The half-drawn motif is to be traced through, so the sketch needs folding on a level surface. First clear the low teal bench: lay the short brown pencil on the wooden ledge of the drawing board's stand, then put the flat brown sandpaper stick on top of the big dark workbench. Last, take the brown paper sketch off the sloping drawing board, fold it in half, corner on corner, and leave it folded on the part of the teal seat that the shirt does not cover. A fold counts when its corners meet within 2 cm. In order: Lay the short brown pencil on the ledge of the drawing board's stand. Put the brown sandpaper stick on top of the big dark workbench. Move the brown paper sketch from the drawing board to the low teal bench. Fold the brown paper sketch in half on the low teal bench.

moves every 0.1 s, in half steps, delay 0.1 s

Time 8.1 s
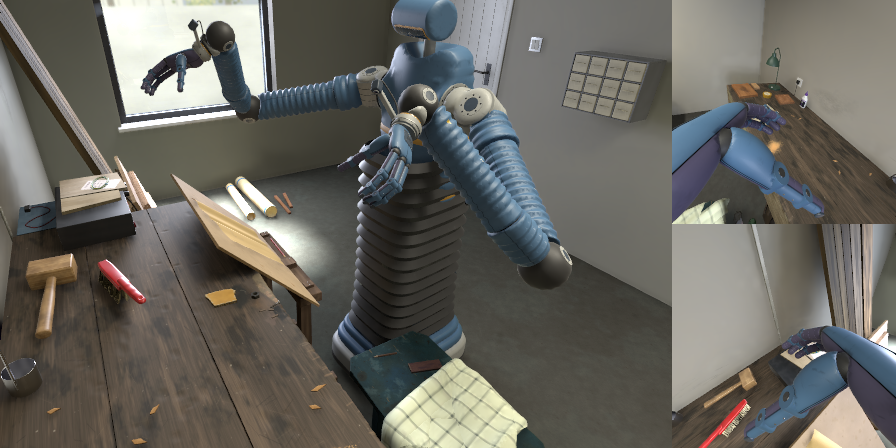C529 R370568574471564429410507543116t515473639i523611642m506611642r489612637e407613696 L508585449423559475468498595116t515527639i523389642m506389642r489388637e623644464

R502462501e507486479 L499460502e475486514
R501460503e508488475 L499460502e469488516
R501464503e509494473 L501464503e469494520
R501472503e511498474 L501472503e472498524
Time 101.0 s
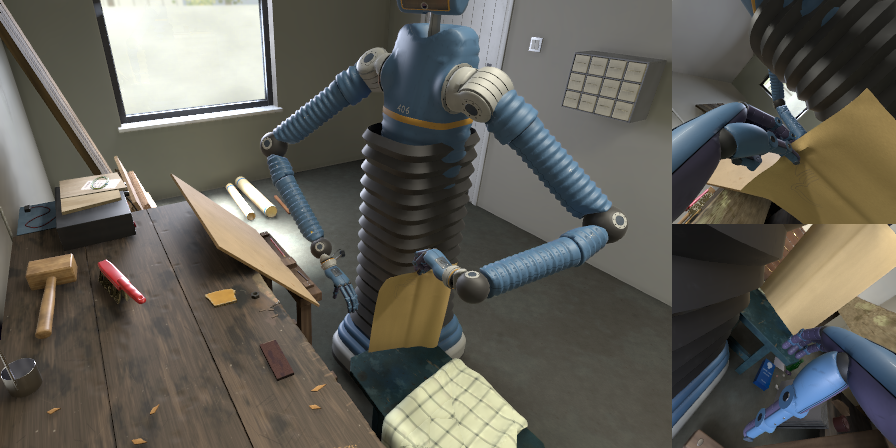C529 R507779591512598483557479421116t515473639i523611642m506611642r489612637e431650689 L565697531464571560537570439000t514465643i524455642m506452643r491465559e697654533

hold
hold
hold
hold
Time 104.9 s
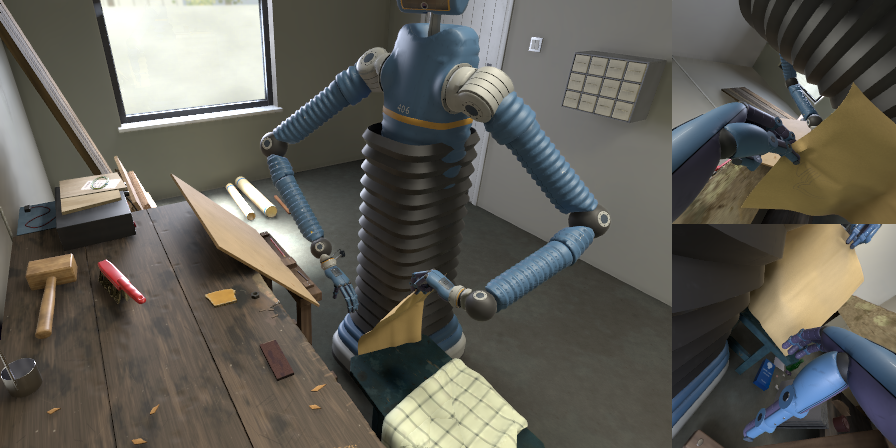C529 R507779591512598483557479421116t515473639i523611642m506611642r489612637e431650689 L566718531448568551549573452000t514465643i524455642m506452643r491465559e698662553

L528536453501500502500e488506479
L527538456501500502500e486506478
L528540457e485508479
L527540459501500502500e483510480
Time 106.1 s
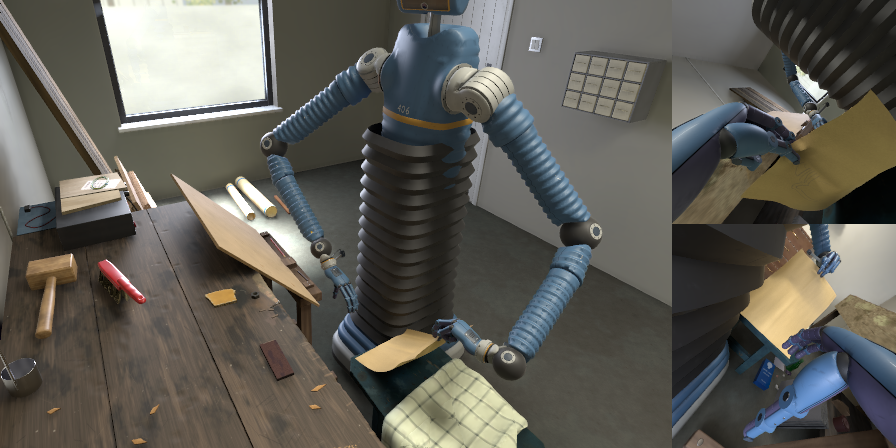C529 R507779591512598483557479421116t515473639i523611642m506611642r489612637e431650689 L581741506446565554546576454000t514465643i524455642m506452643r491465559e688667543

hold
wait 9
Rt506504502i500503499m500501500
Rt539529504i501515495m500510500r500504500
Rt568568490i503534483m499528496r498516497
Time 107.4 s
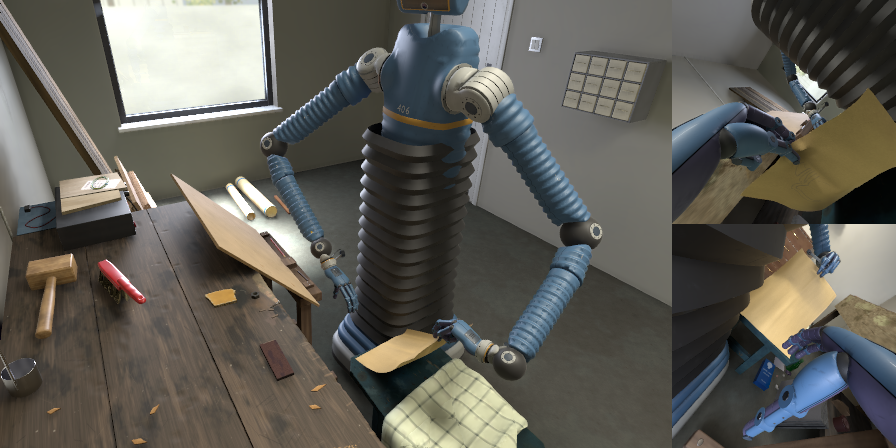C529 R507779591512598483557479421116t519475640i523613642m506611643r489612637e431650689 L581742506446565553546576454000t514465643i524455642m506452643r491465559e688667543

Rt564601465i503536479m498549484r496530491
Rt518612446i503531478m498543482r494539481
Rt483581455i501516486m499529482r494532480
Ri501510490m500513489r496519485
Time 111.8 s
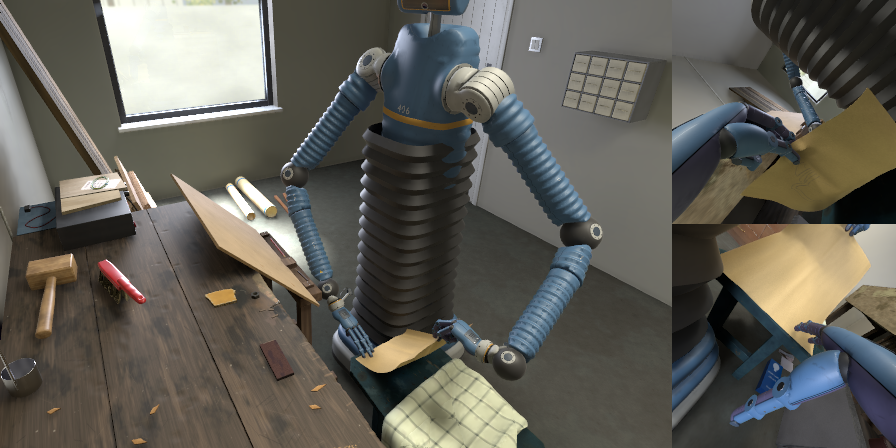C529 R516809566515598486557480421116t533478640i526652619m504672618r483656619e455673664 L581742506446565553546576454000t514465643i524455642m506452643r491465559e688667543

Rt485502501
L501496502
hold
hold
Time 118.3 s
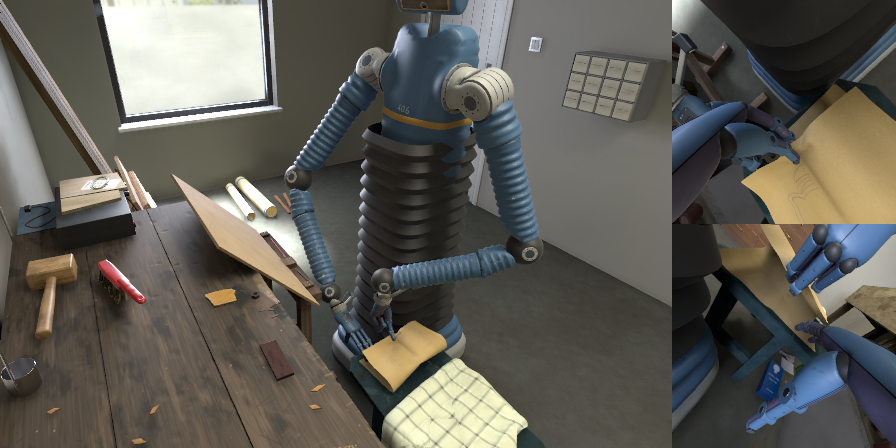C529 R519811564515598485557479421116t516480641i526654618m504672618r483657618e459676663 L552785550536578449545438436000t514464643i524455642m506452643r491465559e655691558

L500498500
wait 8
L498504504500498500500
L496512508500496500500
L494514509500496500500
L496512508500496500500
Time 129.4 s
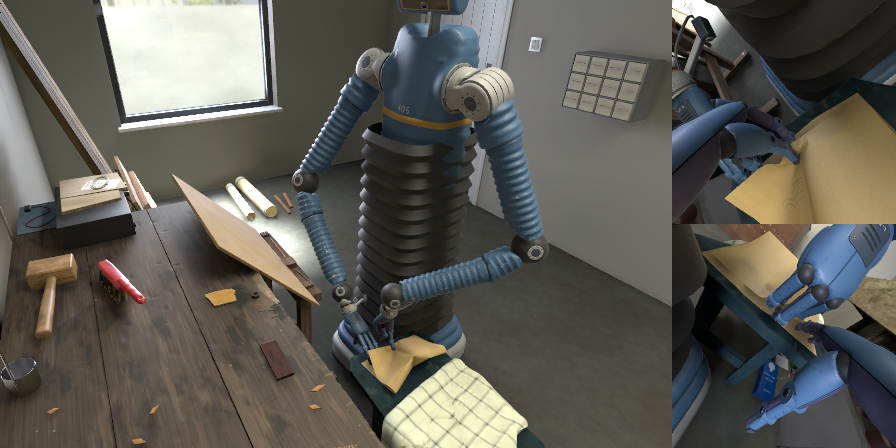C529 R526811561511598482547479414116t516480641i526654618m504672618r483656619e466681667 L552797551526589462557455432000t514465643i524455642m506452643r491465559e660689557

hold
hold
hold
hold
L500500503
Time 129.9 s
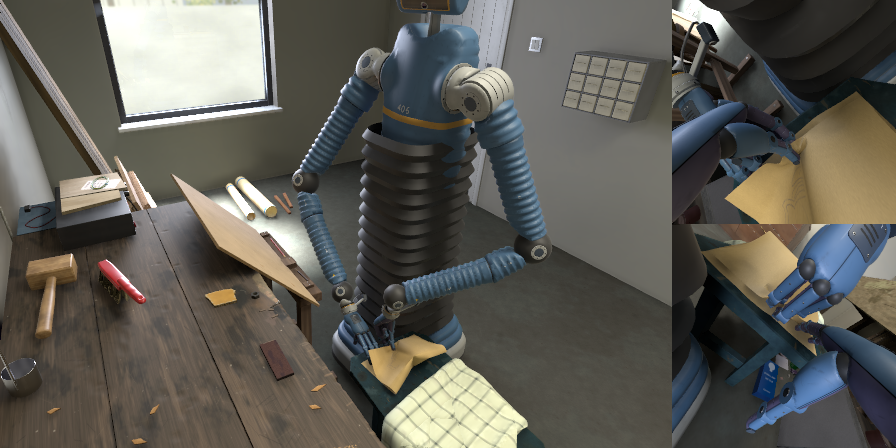C529 R526811561511598482547479414116t516480641i526654618m504672618r483656619e466681667 L552797551523590464558457430000t514465643i524455642m506452643r491465559e661688556

L501504502
L501506502
L500506500
L500506500
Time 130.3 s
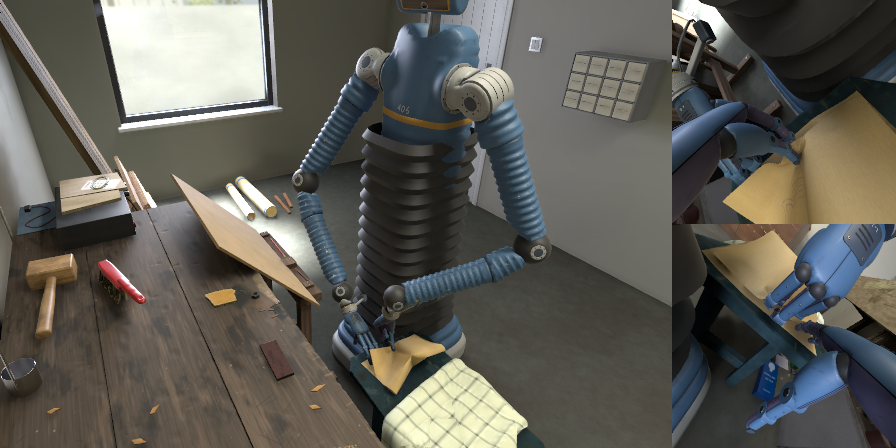C529 R526811561511598482547479414116t516480641i526654618m504672618r483656619e466681667 L552799551523590464558457430000t514465643i524455642m506452643r491465559e660688556

R500498500500500500500 L501496502
hold
L500498500
hold
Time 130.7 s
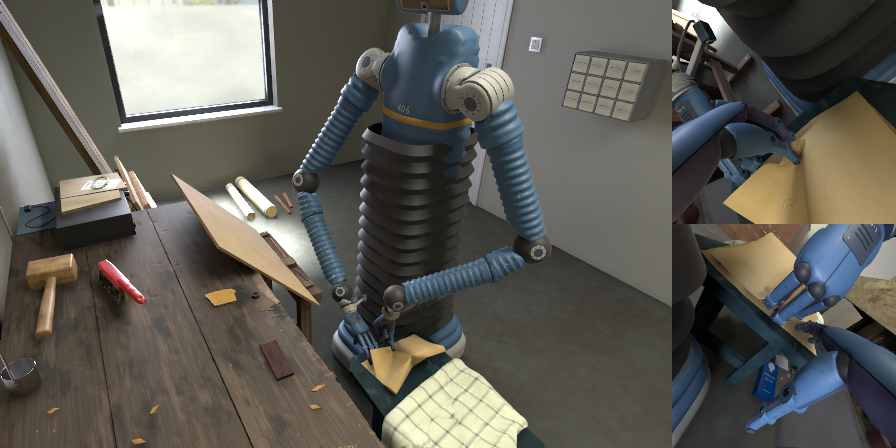C529 R526811560511598482547479414116t516480641i526653619m504672618r483656619e466681667 L552799551523590464558457430000t514465643i524455642m506452643r491465559e660688556

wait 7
L501500502
hold
hold
R501496502 L500500500
R501494502
R500490503
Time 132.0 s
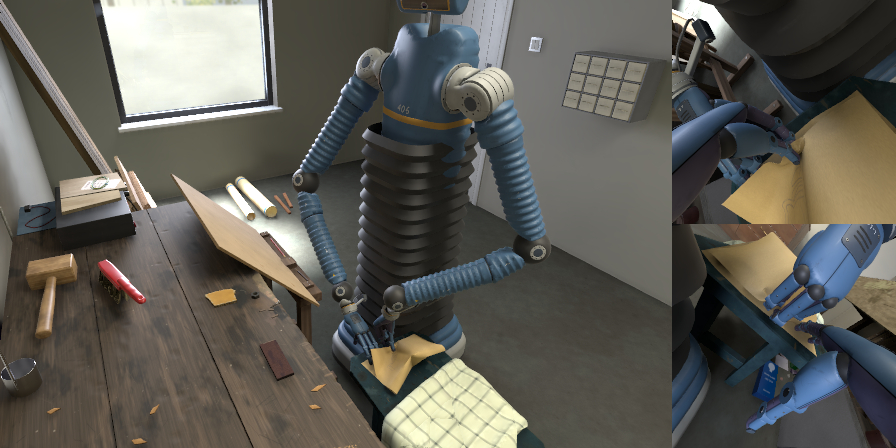C529 R526811561511598482547479414116t516480641i526653619m504672618r483656619e466681667 L552799551523590464558457430000t514465643i524455642m506453643r491465559e660688556

R500488503
R496490505
R491494514
R483496527
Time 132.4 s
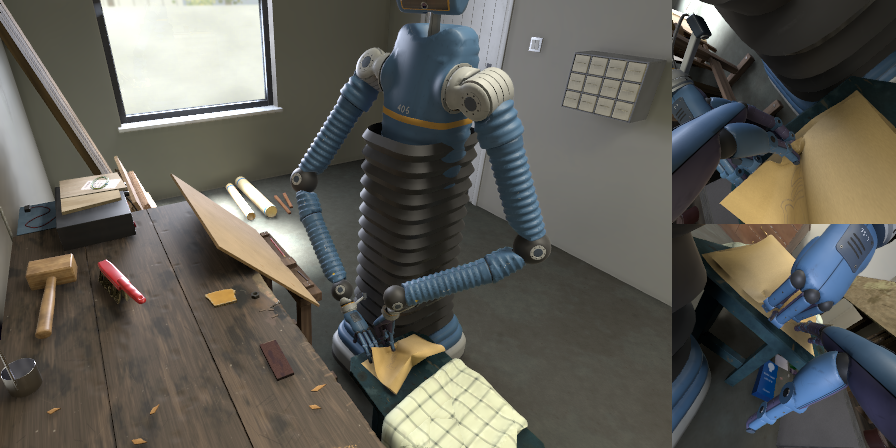C529 R525810561511598482547479414116t516480641i526652619m504672618r483656619e464680668 L552799551523590464558457430000t514465643i524455642m506453643r491465559e660688556

R476496539
R472496547
R475494550
R476492549
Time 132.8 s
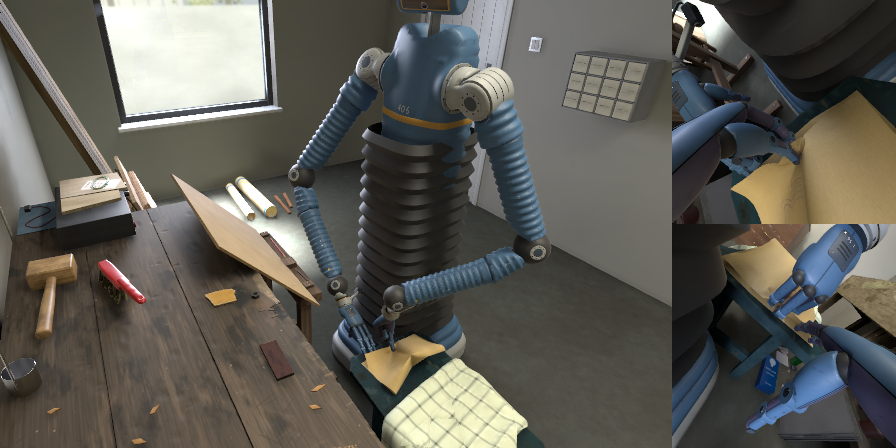C529 R520809570511598482547479414116t516480641i526652619m504672618r483656619e461679675 L552799551523590464558457430000t514465643i524455642m506453643r491465559e660688556

R487494529
hold
hold
L500498500
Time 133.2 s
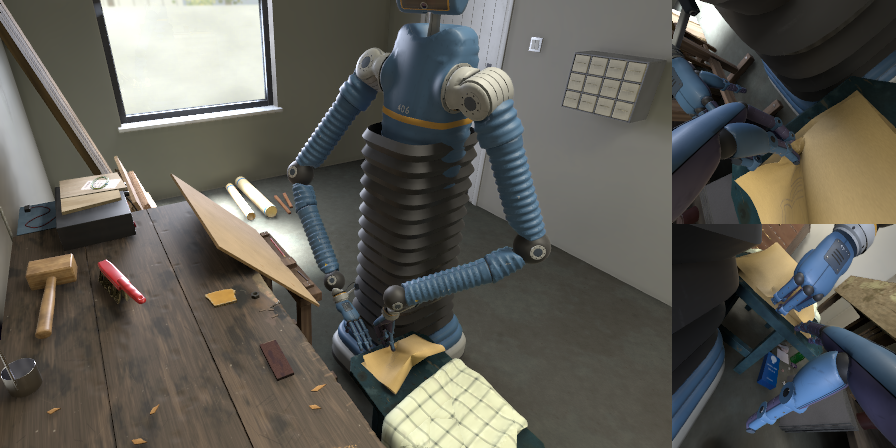C529 R518809575511598482547479414116t516480641i526652619m504672618r483656619e459678681 L552799551523590464558457430000t514465643i524455642m506453643r491465559e660688556

hold
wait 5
R498496501
hold
hold
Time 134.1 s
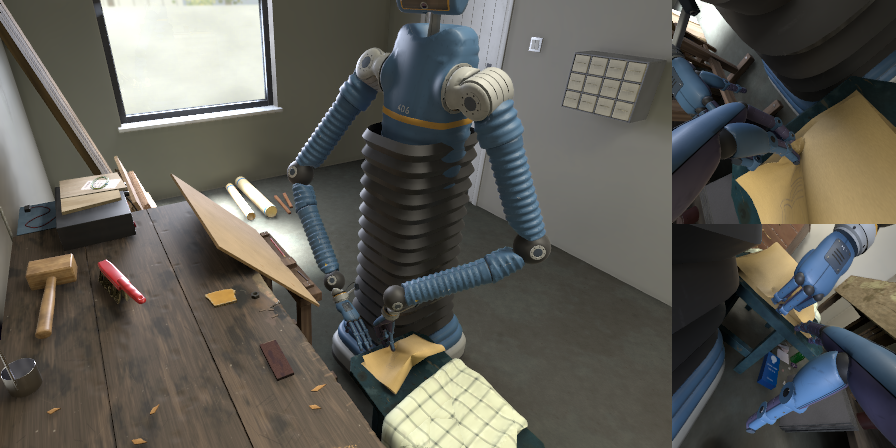C529 R518809575511598482547479414116t516480641i526652619m504672618r483656619e459677681 L552799551523590464558457430000t514465643i524455642m506453643r491465559e660688556

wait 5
R500498500
R500490500
R501472502
R502454499
R505442489
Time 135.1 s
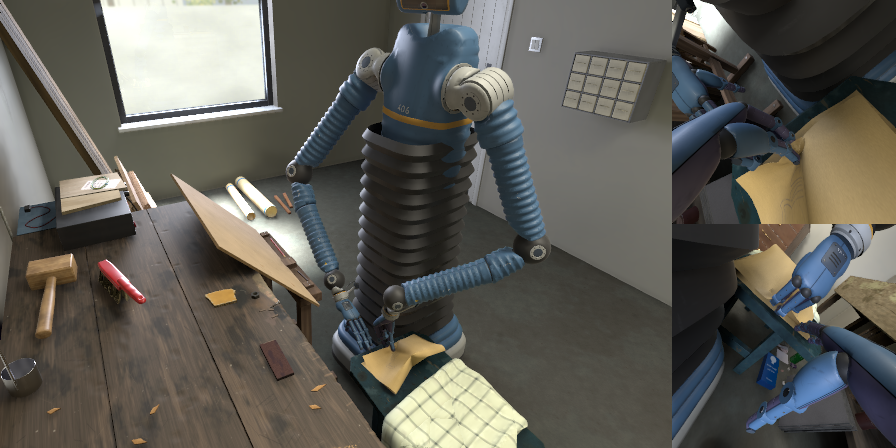C529 R518806575511598482547479414116t516480641i526652619m504672618r483656619e457676681 L552799551523590464558457430000t514465643i524455642m506453643r491465559e660688556

R516448474500498497500
R526470454500496497500
R532494442502494499500
R532508442503496498500
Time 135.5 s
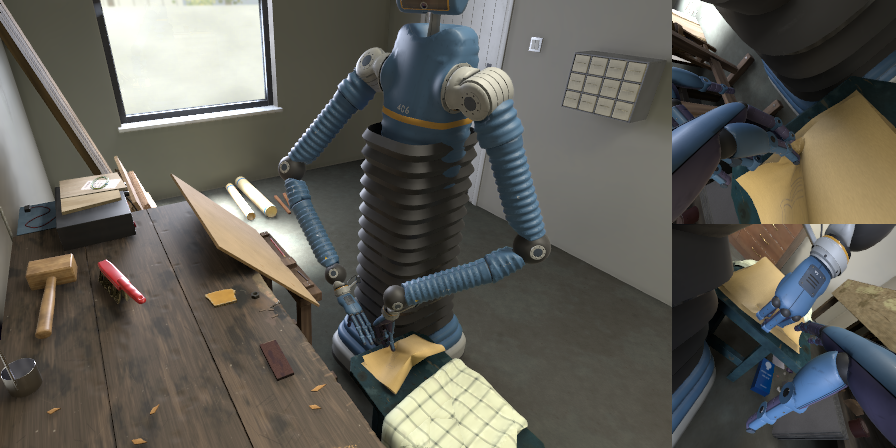C529 R520797569512598482548478415116t516480641i526652619m504672618r483656619e451671675 L552799551523590464558457430000t514465643i524455642m506453643r491465559e660688556

R523518454503496498500
R514528475
R506534491
R502532499
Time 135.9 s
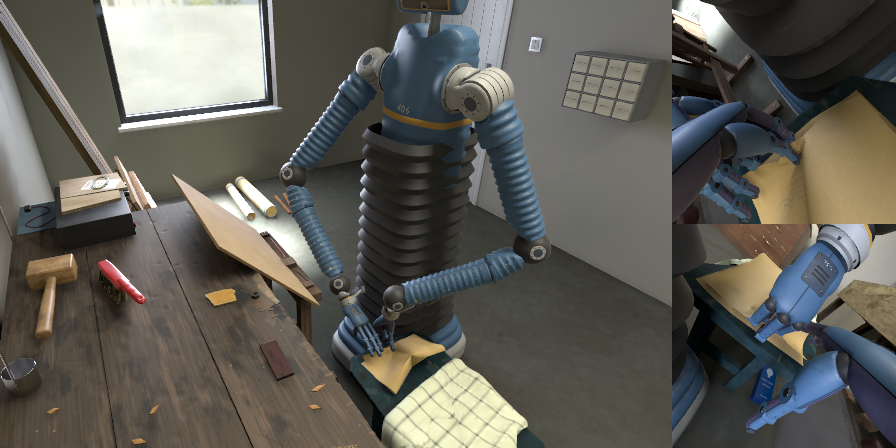C529 R526801560514598485550480416116t516480641i526652619m504672618r483656619e455673662 L552799551523590464558457430000t514465643i524455642m506453643r491465559e660688556

R503522500
R500508500
hold
hold
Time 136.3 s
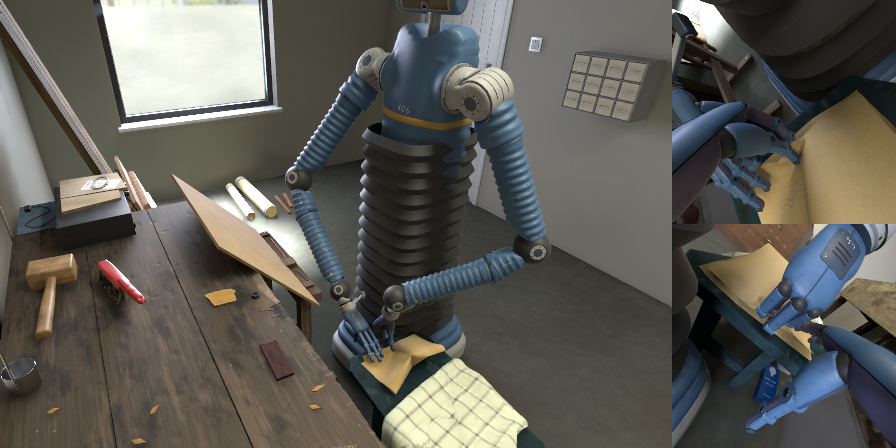C529 R526807559514598484550479416116t516480641i526652619m504672618r483656619e459676661 L552799551523590464558457430000t514465643i524455642m506453643r491465559e660688556

hold
R500500500
R499504498
R499506496
R501506494
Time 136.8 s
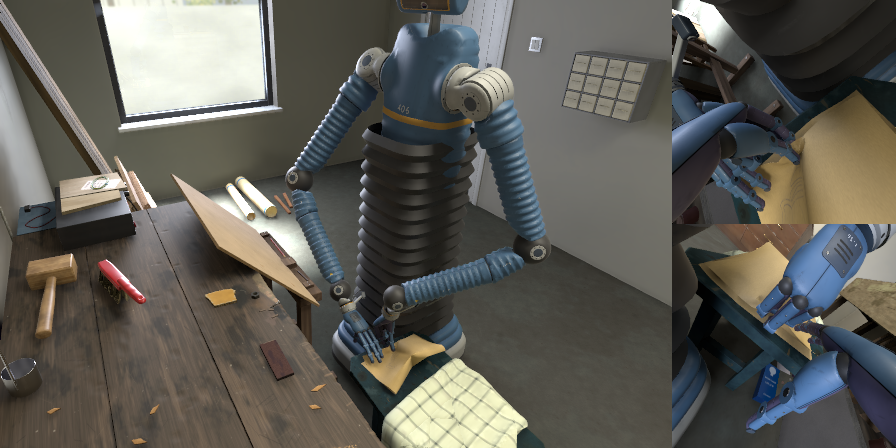C529 R526807559514598484550480416116t516480641i526652619m504672618r483656619e460676661 L552799551523590464558457430000t514465643i524455642m506453643r491465559e660688556

R501506494
R501506494
R499506496
R498508494
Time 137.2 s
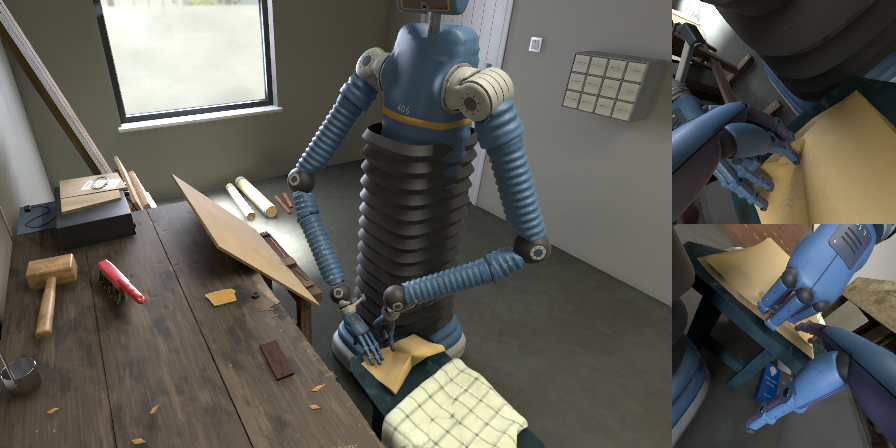C529 R526809558514598484550479416116t516480641i526652619m504672618r483656619e462678660 L552799551523590464558457430000t514465643i524455642m506453643r491465559e660688556

R498508494
R501506494
R500504500 L501498502
hold
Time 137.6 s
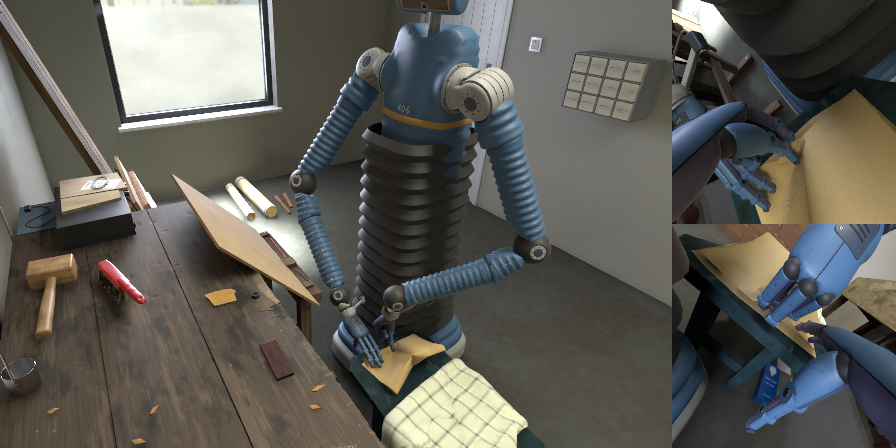C529 R526811556514598484550479416116t516480641i527653619m504672618r484657618e464679659 L552799551523590464558457430000t514465643i524455642m506453643r491465559e660688556

hold
hold
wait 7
Lt500505501
hold
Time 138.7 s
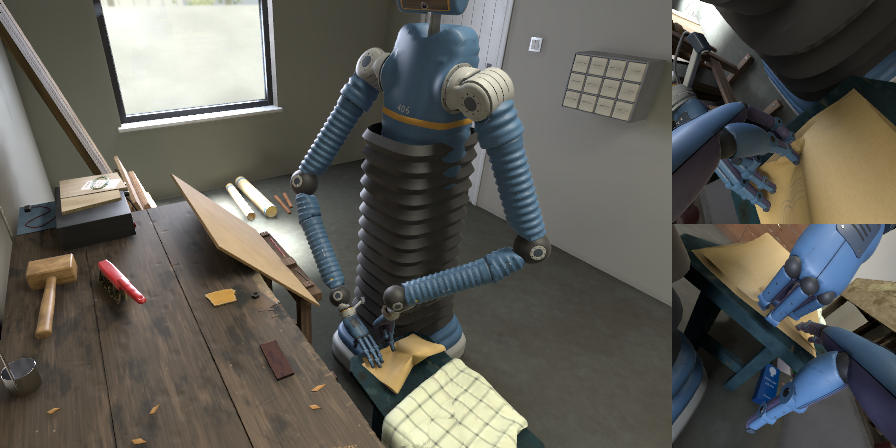C529 R526811557514598483550478416116t516480641i526653619m504672618r484657618e465679660 L552799551523590464558457430000t514465643i524455642m506453643r491465559e660688556

hold
Lt499506500
Lt499506500
Lt499506500
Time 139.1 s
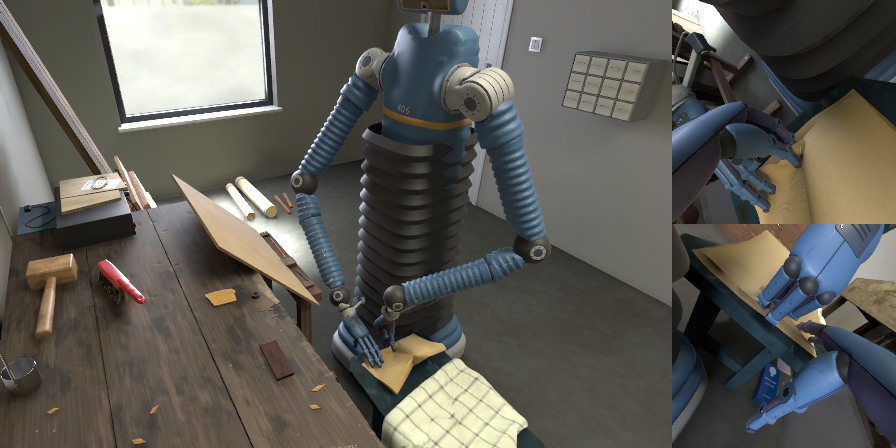C529 R526811556514598483550478416116t516480641i526654618m504672618r484657618e465679660 L552799551523590464558457430000t513471644i523458641m506456641r491465559e660688556

Lt500505500
Lt500505500
Lt499505500
Lt499505500
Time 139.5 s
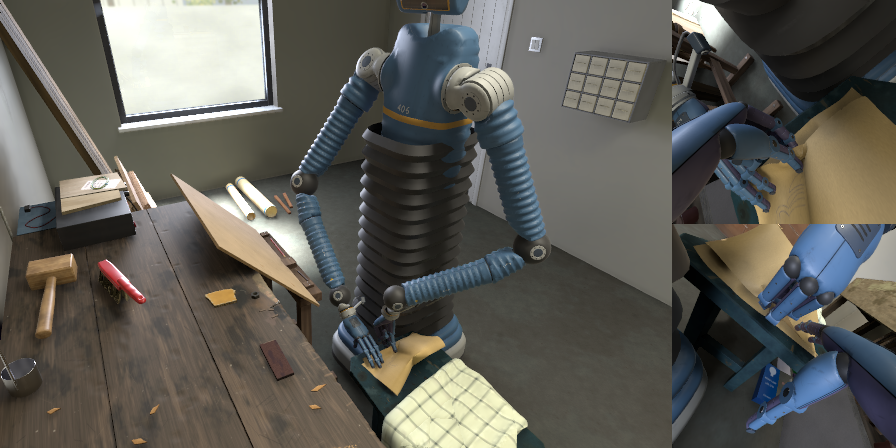C529 R526811557514598483550478416116t516480641i526654618m504672618r484657618e465679660 L552799551523590464558457430004t512477644i523459641m506457641r491465559e660688556

Lt499505500
Lt499505500
Lt499505500
Lt499505499
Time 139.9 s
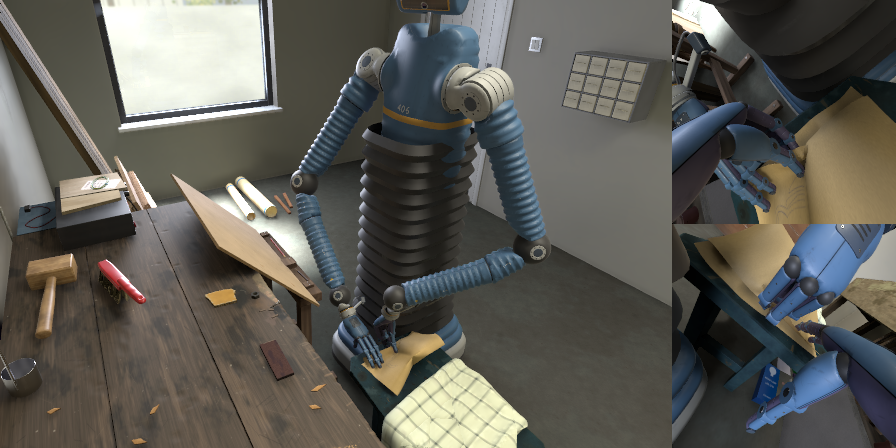C529 R526811556514598483550478416116t516480641i526654618m504672618r484657618e465679660 L552799551523590464558457430010t511483644i523459641m506457641r491465559e660688556

Lt500505499
Lt500505499
L497494507
L492488513
L486484522
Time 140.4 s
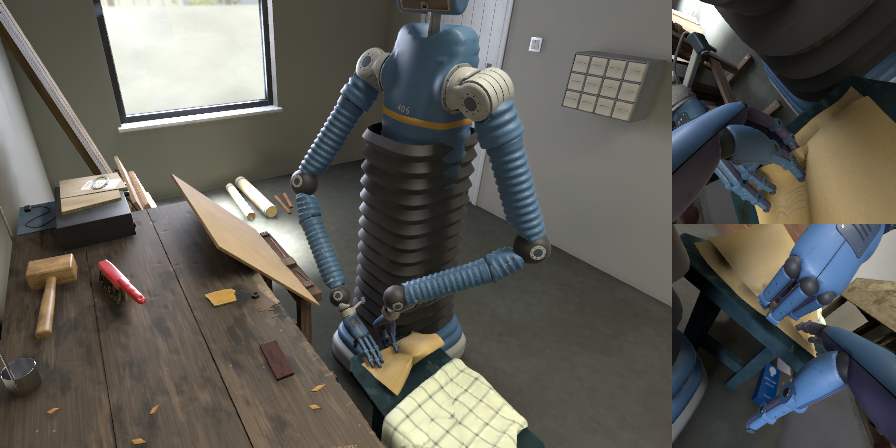C529 R526811556514598483550478416116t516480641i526654618m504672618r484657618e465679660 L552799551523590464558457430015t510488644i523459641m506457641r491465559e660688556

L481484528
L480474524503496500500
L484454516510488503500
L494440505514482505500
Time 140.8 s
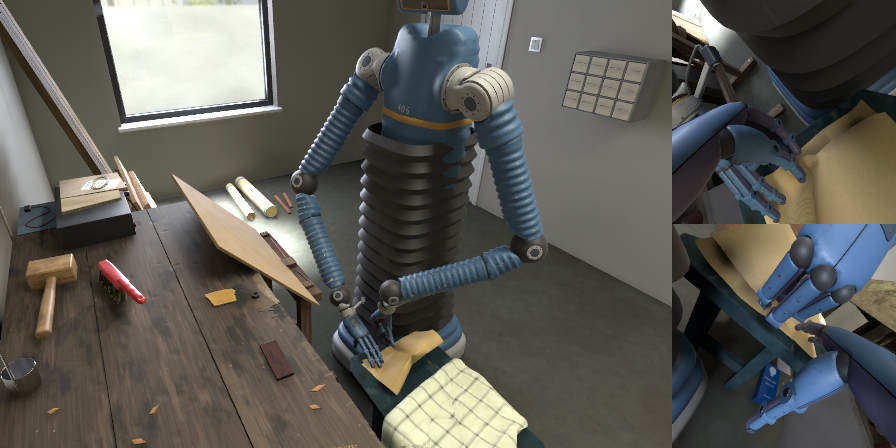C529 R526811557514598483550478416116t516480641i526654618m504672618r484657618e465679660 L549795556524591465558458431016t510489644i523459641m506457641r491465559e659689559

L499458498508486504500
L503484498
hold
hold
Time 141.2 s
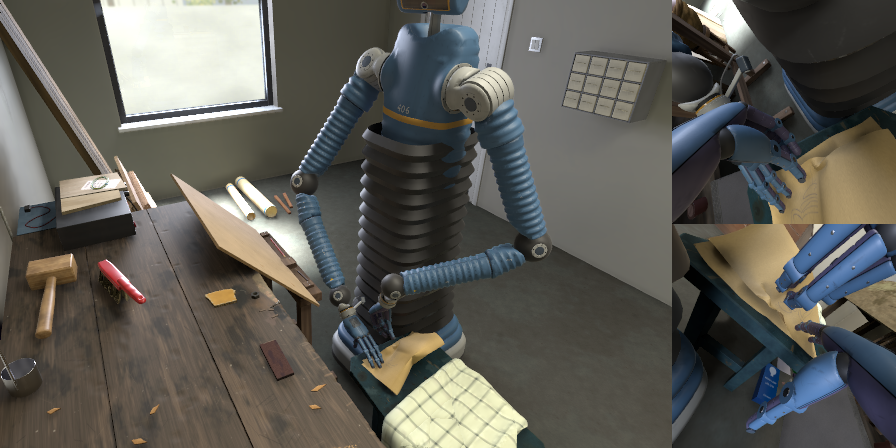C529 R526811556514598483550478416116t516480641i526654618m504672618r484657618e465679660 L548787557524593473566464434016t510489644i523459640m506457641r491465559e662688559

R500498500500500500500
hold
hold
hold
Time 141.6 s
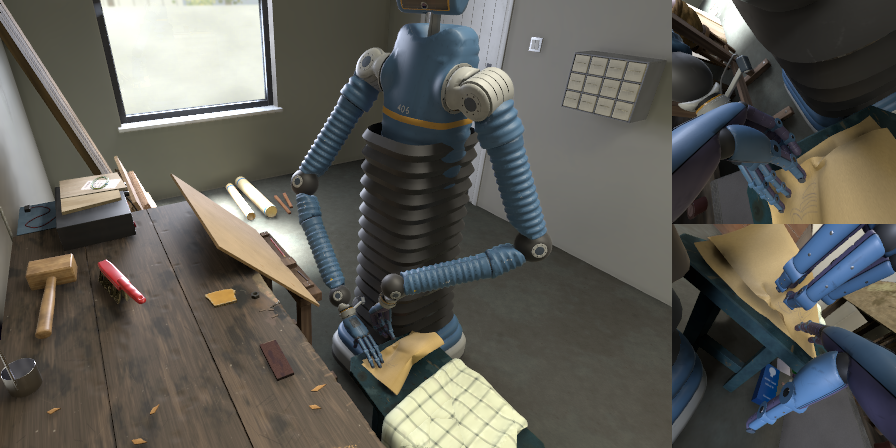C529 R526811556515597483550478416116t516480641i526653619m504672618r484657618e465680661 L548787557524593472565463434016t510489644i523459640m506457641r491465559e662688559

hold
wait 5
L501496502500498500500
L503490498501492502500
L506482491504486505500
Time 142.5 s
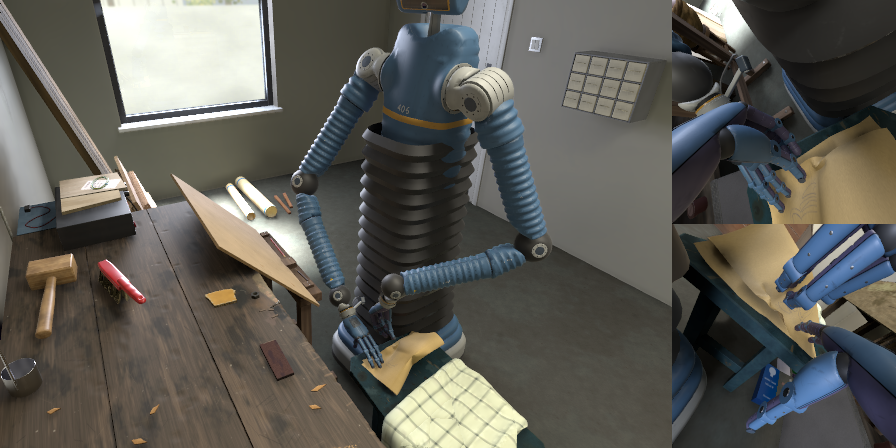C529 R526811556515597483550478416116t516480641i526653619m504672618r484657618e465680660 L548787557524593473566463434016t510489644i523459640m506457641r491465559e662688559

L508472484505478506500
R501500502 L513466481506470508500
L514462478507466510500
L515462477507466510500
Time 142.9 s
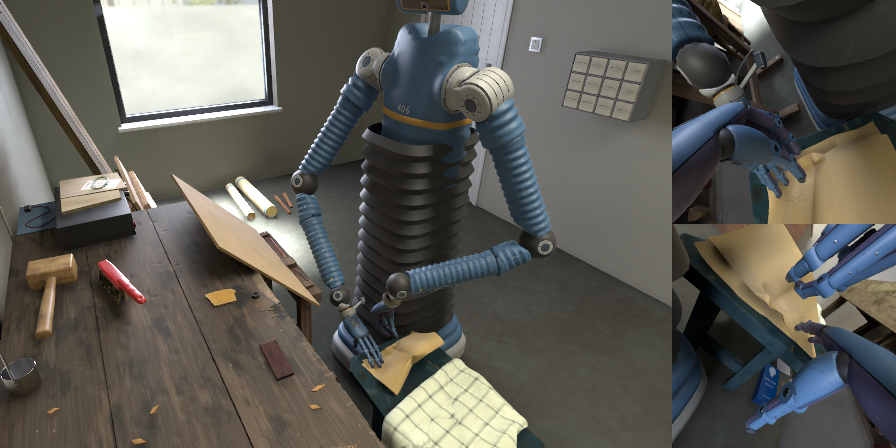C529 R526811556515597483550478416116t516480641i526653619m504672618r484657618e465680660 L550782554524595480577469444016t510489644i523459640m506457641r491465559e667686562

L514464478505464511500
L515470479504464509500e531488549
L516474481504464509500e525490556
L515476479501464509500
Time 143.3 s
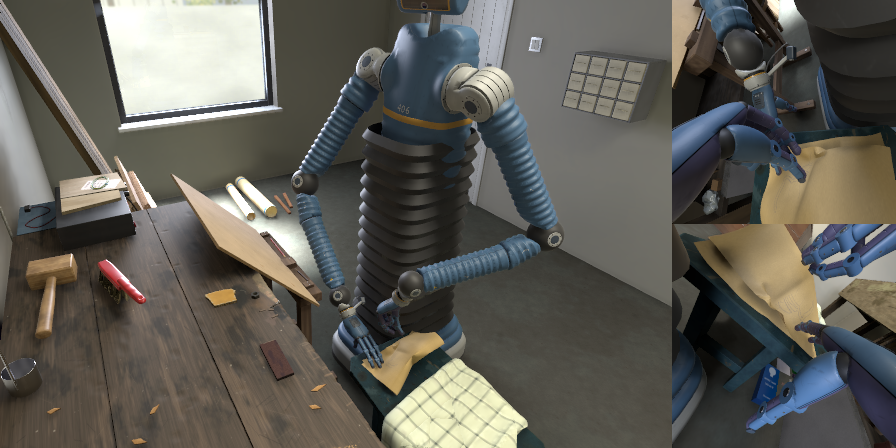C529 R526811556515597483550478416116t516480641i526653619m504672618r484657618e465680661 L553776550521597491591477465016t510489644i523459640m506457641r491465559e675683569

L516480478500464510500
L516482478499464508500
L518486480499464508500
L518488480497464510500
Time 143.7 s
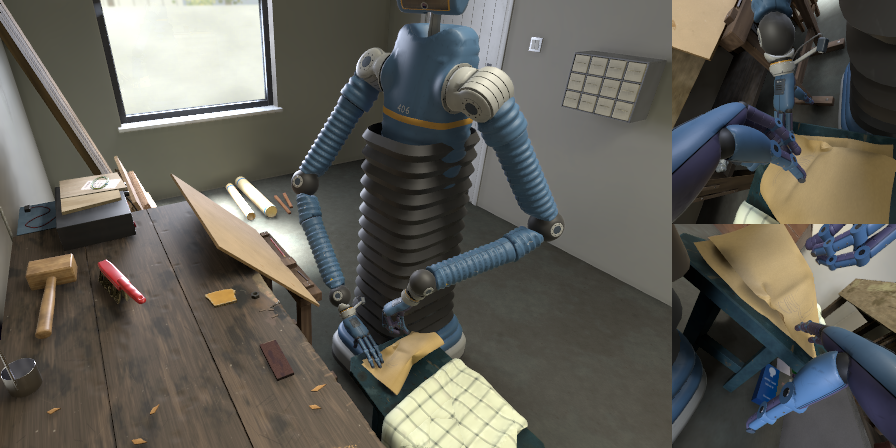C529 R526811556515597483550478416116t516480641i526653619m504672618r484657618e465680661 L556772545516599497598484491016t510489644i523459640m506457641r491465559e679680581

L518486480497464510500
L518486480496464508500
L518488480497464507500e496492567
L519490482497464507500e502490548
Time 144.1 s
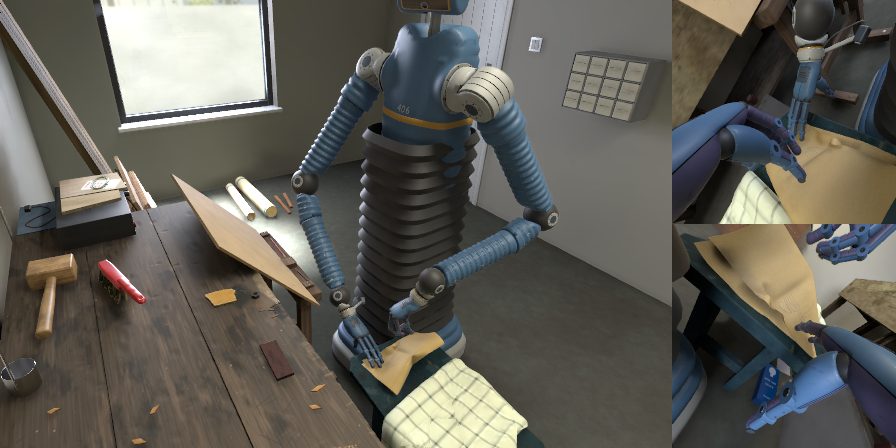C529 R526811556515597483550478416116t516480641i526653619m504672618r484657618e465680661 L559769541509600499598491517016t510489644i523459640m506457641r491465559e680679597

L518488480497464510500e505488538
L518488480497464510500e502490540
L516488481497466507500e499492540
L516488484497470507500e497492537
